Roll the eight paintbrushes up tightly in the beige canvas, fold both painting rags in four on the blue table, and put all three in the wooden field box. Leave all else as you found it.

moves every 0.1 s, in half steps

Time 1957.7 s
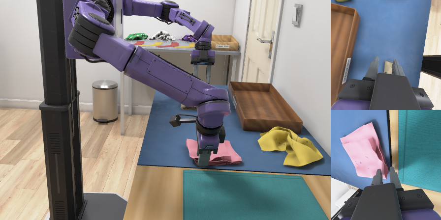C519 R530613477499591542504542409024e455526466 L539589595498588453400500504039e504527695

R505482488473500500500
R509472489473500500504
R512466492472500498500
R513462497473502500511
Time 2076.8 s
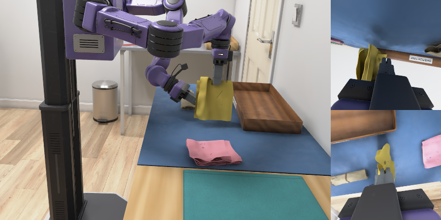C519 R549580563500600500496500400004e500531495 L540605573586547478525500597002e510518640

R500490500 L485512492500500503500e502518499
R498490501 L485512492501500504500e501524504
R498490501 L485512492e503530513
R500490500 L486512491e501530507
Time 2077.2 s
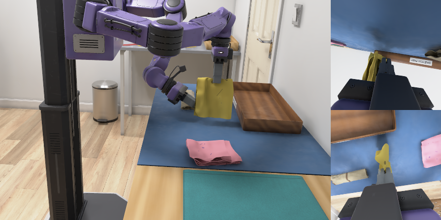C519 R549578563500600500496500400004e500530495 L537607572585549478525500597002e510521640

R500492500 L486512491501500502500e500524503
R500492500 L488512492500500503500e499516498
R500492500 L489508494e499510498
L490506495
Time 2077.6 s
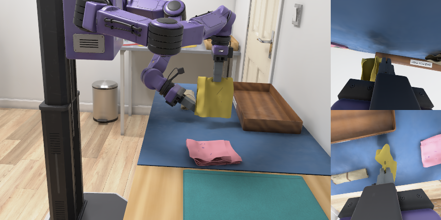C519 R549577563500600500496500400004e500530495 L535609570584550478525500597002e510525640

hold
L497502500
hold
hold
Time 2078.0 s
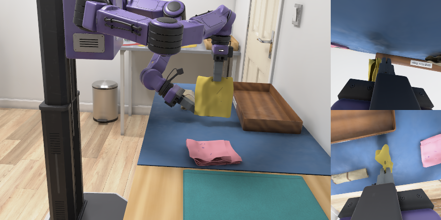C519 R549577563500600500496500400004e500529495 L534610570584550478525500597002e510525640

hold
hold
hold
hold
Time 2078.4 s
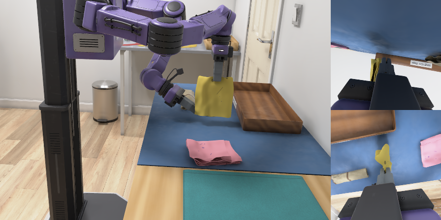C519 R549577563500600500496500400004e500529495 L534610570584550478525500597002e510525640

hold
hold
hold
hold
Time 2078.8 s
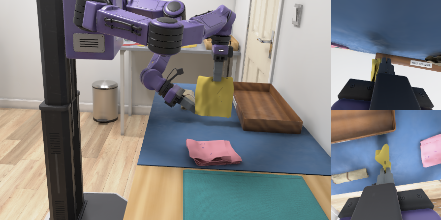C519 R549577563500600500496500400004e500529495 L534610570584550478525500597002e510525640

hold
hold
hold
hold
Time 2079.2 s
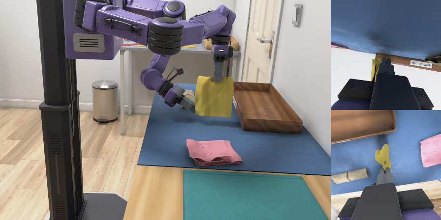C519 R549577563500600500496500400004e500529495 L534610570584550478525500597002e510525640

hold
hold
hold
L500500506500500500512
L501498510500500500520
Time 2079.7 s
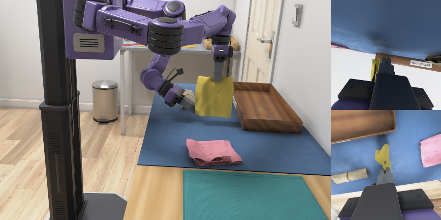C519 R549577563500600500496500400004e500529495 L534610570584550478525500597013e510525640

L499498514
L495496512
L488494511
L478488508500500500504
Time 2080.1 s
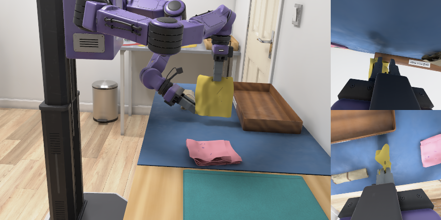C519 R549577563500600500496500400004e500529495 L534609572584550478525500597022e510524641

L465482509
L458474513500500500506
L456468520501500502500e506488519
L461464526503502503505
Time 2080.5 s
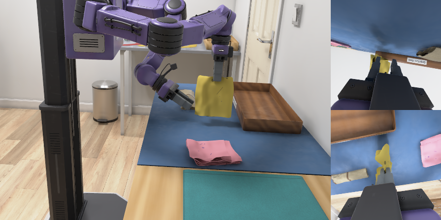C519 R549577563500600500496500400004e500529495 L527605574584550478526500597032e511523642

L469460532501504504500
L478460535501504504503
L485464532501504504500
L491472526
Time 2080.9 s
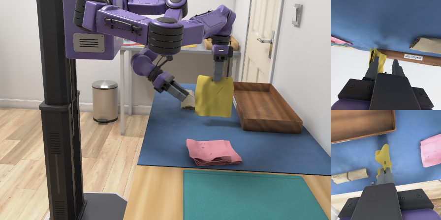C519 R549577563500600500496500400004e500529495 L523599580582552476528500596040e512517648

L496482517
hold
hold
hold
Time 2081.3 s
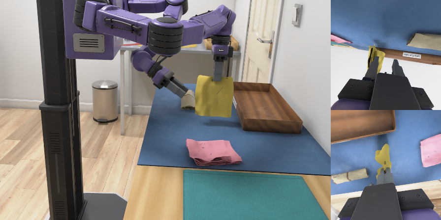C519 R549577563500600500496500400004e500529495 L522596582581553476528500596040e512514650

hold
hold
hold
hold
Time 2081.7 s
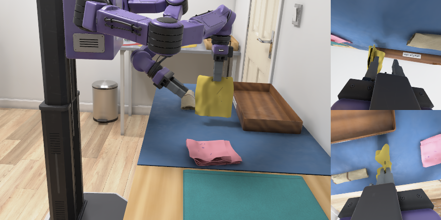C519 R549577563500600500496500400004e500529495 L522596582581553476528500596040e512514650

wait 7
R500500503 L500500503
R499500508 L500498506498496501500
R500502516 L501498513497492505500
R501504523 L502496517495488507503e503502519
R501506526 L503496524494484511500e504504529
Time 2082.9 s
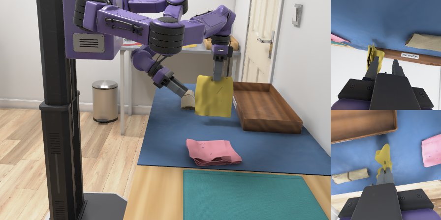C519 R549577565500600500496500400004e501529497 L522596583581554478525502597043e512514652

R501508526 L504494529492480512500
R501510523 L505492536489474515500
R501512523 L506492540488470516504
R500514521e506512513 L506490543486468517500
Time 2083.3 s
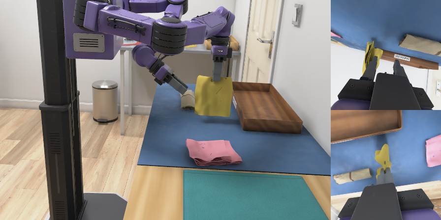C519 R549579569500600500496500400004e503530500 L523595589579560486511509599047e513514657

R500516518e505514512 L506492543487466519500
R500514516e504514510 L507492544487466519500
R501512510502500499500 L506492543487466519504
R501510504 L506492543487466519500
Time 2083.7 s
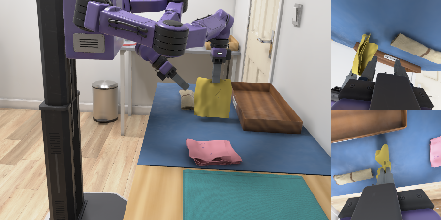C519 R549581572500600500496500400004e504532502 L524594596574567495490517598051e513513665

R500510497504500499500 L506494540486466520500e495496546
R499514490507500499500 L507494539486464520500e494500545
R500518484510500499500 L507496539486464520505
R499524477516500500500 L506496537487466519500
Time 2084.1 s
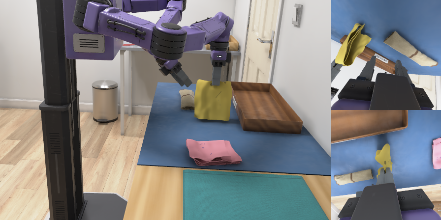C519 R549583571501600502496502400004e502534500 L525593602566575503471523593056e512513672

R496528471518500500500 L506496537487466519500
R497532466523500499500 L506496534487466519500
R497530460523500499500 L506498532486466520504e490500543
R499530459523500499500 L506500532486466520500e489504539
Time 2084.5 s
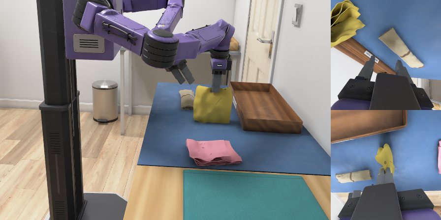C519 R549588565501599515496515401004e496538492 L526592609555583509448525582060e510512679

R499530459523500499500 L506502532486466520500e489504542
R498532462523500499500e450524461 L506500532487466519500e487500537
R498530462523500499500 L506500532487466519504e488498535
R497530463523500499500 L507500529487466519500e486502536
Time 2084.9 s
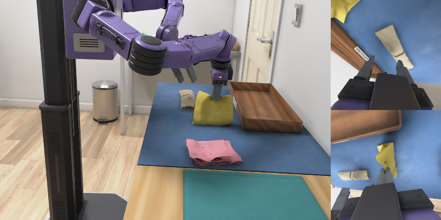C519 R549594559501596528496528404004e487542485 L527592614543590512430524567064e508512686

R497530463523500499500 L507500529486466520500
R497532463523500499500 L507502529486466520500
R498530464523500499500 L507500529486466520504
R498530464523502499500 L507502526487466519500
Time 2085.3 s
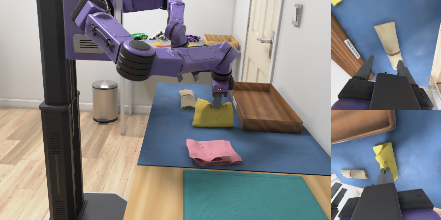C519 R548599552502591540496540409004e480544480 L528592619530595512416520550068e505512692

R498532464523502499500 L505502524487466519500
R498532464523500499500 L507502523487466519500e485510532
R498534464524500497500 L507502523486466520504
R497532466524500497500 L507504523486466520500
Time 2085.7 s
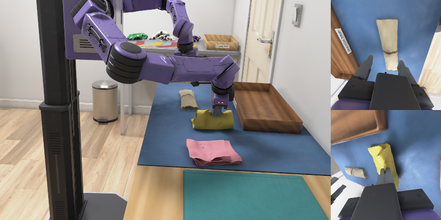C519 R548604547502586551496551414004e475545477 L529593623519598509407515533072e503513697

R498532464523500499500 L507506523487468519500
R497532466521500497500 L506506519489470518500
R498530467520500499500 L505504514489474515503
R499526472519502497500 L505502512492478512500
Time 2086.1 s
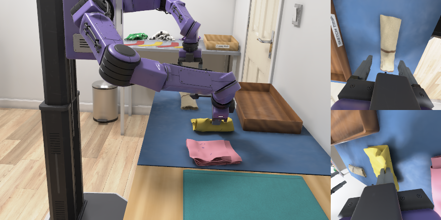C519 R548610541503578563497563422004e471546476 L530594627505600503401505512075e500515701

R499520477516500500500 L504502510492482509500
R498516486511500501500 L501502507495488507500
R499510490508500501500 L501502504
L500500503498496501500
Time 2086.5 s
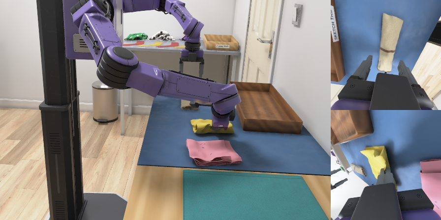C519 R548613538503573568497569427004e470548476 L530594628501600500400501504075e499515702

hold
L500500500
hold
hold
hold
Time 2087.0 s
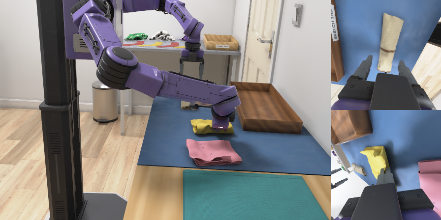C519 R548613537503572569497570428004e469548476 L530594628500600500400500503075e499515702

R500502497500500500510
R499502493500500500520
R499502487
R497502479500500500506
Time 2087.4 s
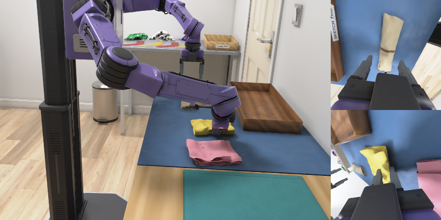C519 R548613536503572569497570428024e469548476 L530594628500600500400500503075e499515702

R498500467496500501500
R497496457492500499503
R498490462487500501500
R498486470482500500506
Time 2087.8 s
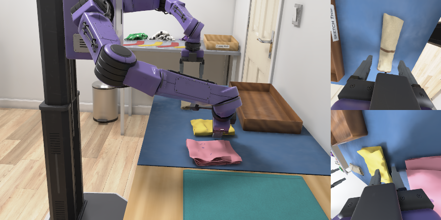C519 R547613530503574567497567426033e468545474 L531594628500600500400500503075e499515702

R499480477474500501500
R499476480467500502504
R500474484463500503500
R498474491460500503503
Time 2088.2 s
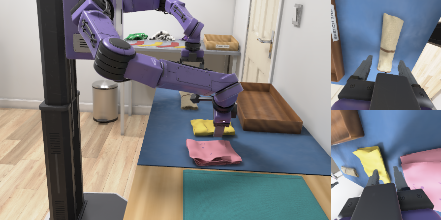C519 R547609526503585553496553415043e468541473 L530594628500600500400500503075e499515702

R499474498457500503500
R500476503457500503503
R501478510457500503500
R502480514460500503500
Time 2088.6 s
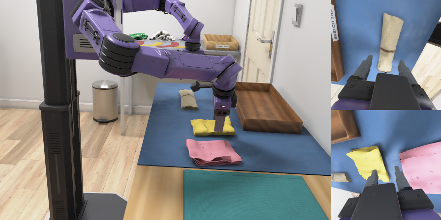C519 R547606526502594534496534406049e472538473 L530594628500600500400500503075e499515702

R502484517467500502500e531504518
R502486514474500501500
hold
hold
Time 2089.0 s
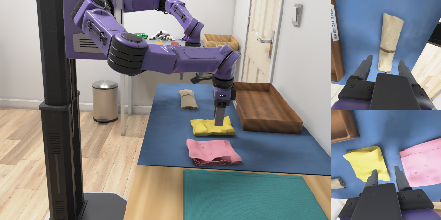C519 R547603529501599515495515401049e476539476 L531594628500600500400500503075e499515702

hold
hold
hold
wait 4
R500502506497498497500
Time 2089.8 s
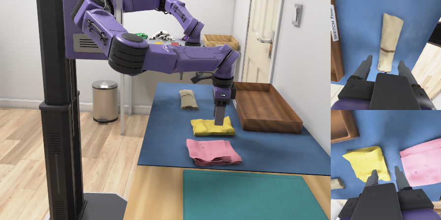C519 R547603529501599514495514401049e477539476 L530594628500600500400500503075e499515702

R499506511493498492503
R499510520491496487500
R498514525490496482500
R497516527489494478500
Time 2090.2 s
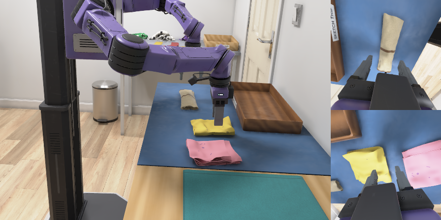C519 R547604532507599510498510401052e477539476 L531594628500600500400500503075e499515702

R497520524489494478500
R499520520487494476500
R500522516489496478500
R499532511490496482500
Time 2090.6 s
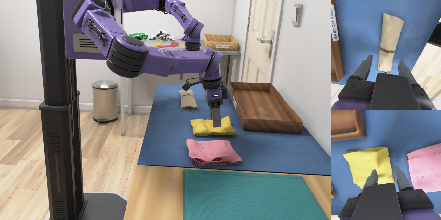C519 R547608535520598504502503400052e476541476 L530594628500600500400500503075e499515702

R500540506493496485500e493520504
R498542504e494522505
R498538501
R500528500
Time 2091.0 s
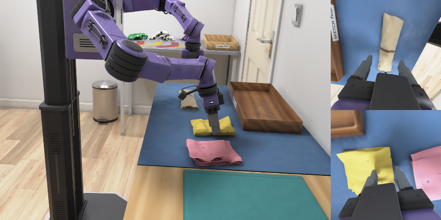C519 R547614536526597501504500400052e475544477 L530594628500600500400500503075e499515702

R500520500
R500514500
hold
R500504500
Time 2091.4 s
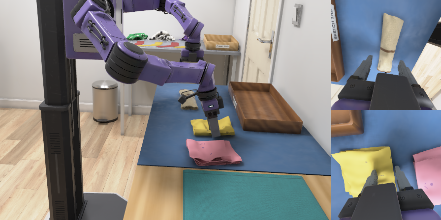C519 R547617536526597501504500400052e475545478 L530594628500600500400500503075e499515702

hold
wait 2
R498502501500500500496
hold
R498502504500500500496
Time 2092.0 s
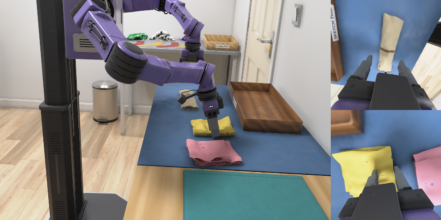C519 R547617536526597501504500400048e475545478 L530594628500600500400500503075e499515702

R500502503500500500496
R501502504500500500496
R501502504500500500496
R501502504500500500496
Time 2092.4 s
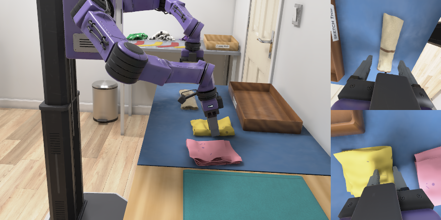C519 R547617537526597501504500400040e475545478 L530594628500600500400500503075e499515702

R500502503498500501496
R500502503498500501496
R500502503499500498496
R500502506499500498496
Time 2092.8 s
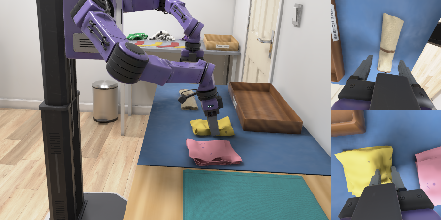C519 R547617538526597501504500400032e476545478 L530594628500600500400500503075e499515702

R500502506500500500496
R500502506500500500496
R501502504500500500496
R501502504500500500496
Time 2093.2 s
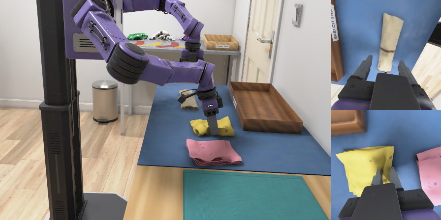C519 R547617538526597501504500400024e476545478 L530594628500600500400500503075e499515702

R500502503500500500496
R500502503500500500496
R500502503500500500496
R501502502500500500496
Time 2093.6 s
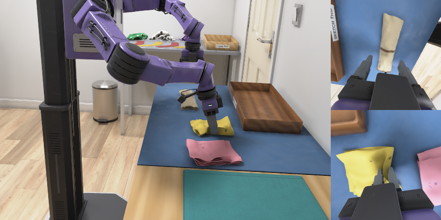C519 R547617539526597501504500400018e476545479 L530594628500600500400500503075e499515702

R501502502500500500496
R500502500500500500496
R500502500500500500496
R500502500500500500497
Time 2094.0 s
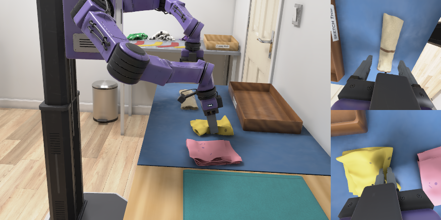C519 R547617539526597501504500400010e476545479 L530594628500600500400500503075e499515702

R501502502500500500497
hold
R501502502500500500497
hold
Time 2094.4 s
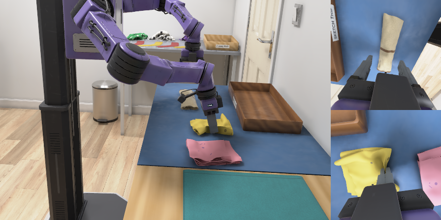C519 R547617539526597501504500400003e476545479 L530594628500600500400500503075e499515702

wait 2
R500498500
R500492500500500500505
R501486502
R500476503
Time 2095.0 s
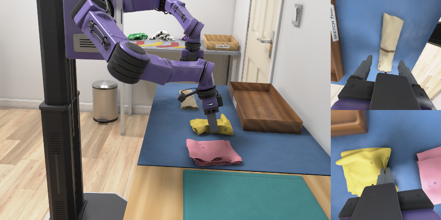C519 R547616539526597501504500400003e476545478 L531594628500600500400500503075e499515702

R500468506
R499458508
R499454511e506492500
R500450516e507494502
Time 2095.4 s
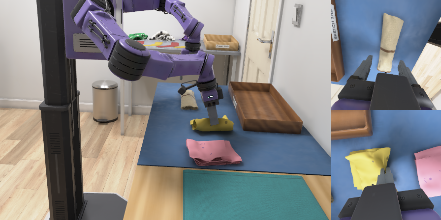C519 R547609540526596501504500400003e477543478 L530594628500600500400500503075e499515702

R500450518
R500452521
R499458520
R500466518
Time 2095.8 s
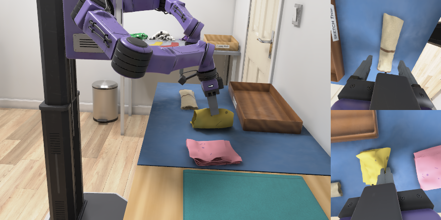C519 R547601544526596501504500400003e479541478 L531594628500600500400500503075e499515702

R499478514
hold
hold
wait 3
R500496500
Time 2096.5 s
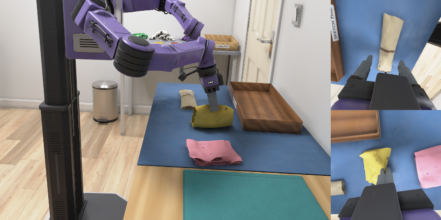C519 R546599545526597501504500400003e480541479 L530594628500600500400500503075e499515702

R501492504500502500500
R501484510
R502476514500504500500
R503464521500506500500
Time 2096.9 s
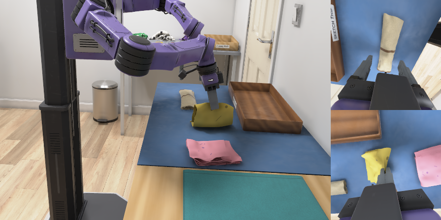C519 R547597546526597501502500400003e481540479 L530594628500600500400500503075e499515702

R504454526498508501500e524496516
R506444532500508500500
R509438532500508500500
R509434532500506500500
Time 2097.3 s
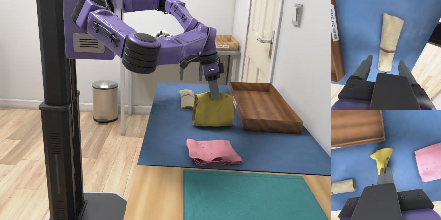C519 R548588551526597500498500400003e485539482 L531594628500600500400500503075e499515702

R512432529
R512430526e532478522
R515430524500502500500e532480525
R517432525
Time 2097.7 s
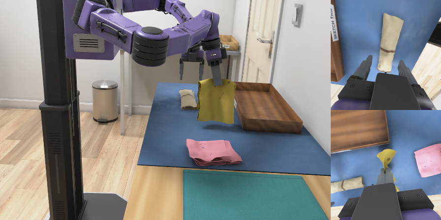C519 R550577556526597499496500400003e491535486 L530594628500600500400500503075e499515702

R524434527
R535444534
R543456540503500500500
R552470542504500499500e541494550
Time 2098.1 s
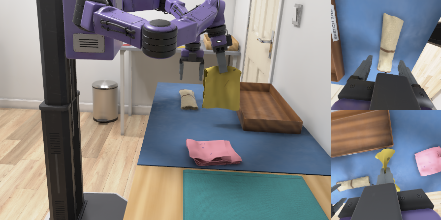C519 R554568560526597499496500400003e497530491 L530594628500600500400500503075e499515702

R558478542507500499500
R564484540
R567486537506500498500
R567490537506500498500e532502555
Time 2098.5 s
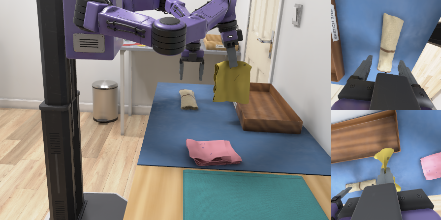C519 R565564568525597502495503400003e503529500 L531594628500600500400500503075e499515702

R568492536506500498500e528502553
R567496534506500498500e528506560
R569498533
R570502532504500499500
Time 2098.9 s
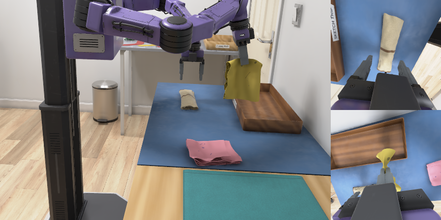C519 R576563574525597505496507400003e508530510 L531594628500600500400500503075e499515702

R570506529503500497500
R570510529503500497500e520496565
R570514529503500497500e516498571
R567518529505500496500e516500573
